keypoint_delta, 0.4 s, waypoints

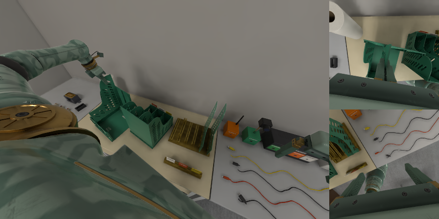R 415 354 94, 0 100 0, 81 0 -59, 110. L -374 400 592, 15 97 20, 79 1 -61, 2. Base. Head 36 48. Camera 740, 0 74 67, 100 0 0

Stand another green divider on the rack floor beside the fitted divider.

L500538500496499504503499498 B500500500
